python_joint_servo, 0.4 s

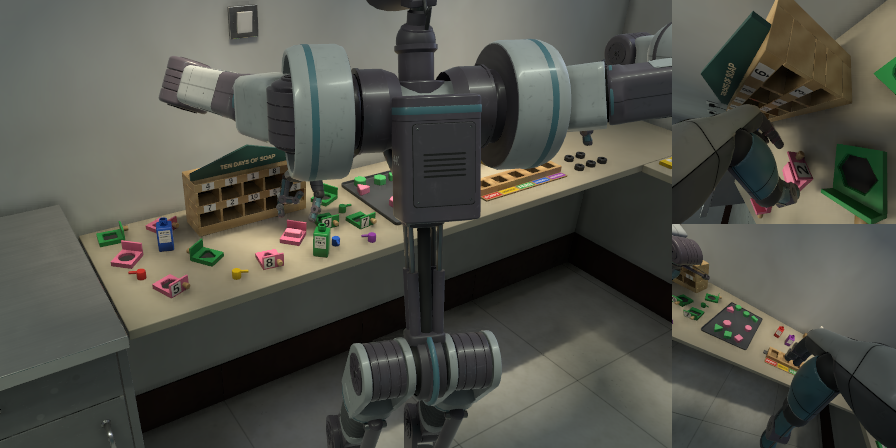R joints 81 122 -69 135 98 -41 1, 386 -513 326, -1 0 -100, 97 23 -1, 119, tips 21 -14 152, 30 130 154, 6 130 155. L joints 101 30 -113 109 75 -113 139, 521 165 61, -43 20 -88, -42 -91 0, 43, tips 21 -14 153, 22 -102 155, 9 -54 93. Torso joints 509. Camera -1004 349 897, 85 -16 -49, -18 -98 2
right.servo_j([1.416, 2.137, -1.199, 2.354, 1.708, -0.720, 0.025])
right.gripper.move(0.119)
right.move_thumb(0.021, -0.014, 0.152)
right.move_index(0.030, 0.130, 0.154)
right.move_middle(0.006, 0.130, 0.155)
left.servo_j([1.766, 0.521, -1.969, 1.904, 1.301, -1.969, 2.431])
left.gripper.move(0.043)
left.move_thumb(0.021, -0.014, 0.153)
left.move_index(0.022, -0.102, 0.155)
left.move_middle(0.009, -0.054, 0.093)
torso.move(0.509)

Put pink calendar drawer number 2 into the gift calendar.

right.servo_j([1.417, 2.138, -1.198, 2.355, 1.709, -0.721, 0.024])
left.servo_j([1.791, 0.485, -2.069, 1.871, 1.314, -1.867, 2.447])
left.gripper.move(0.041)
left.move_thumb(0.022, -0.018, 0.153)
left.move_index(0.022, -0.100, 0.155)
left.move_middle(0.009, -0.055, 0.092)
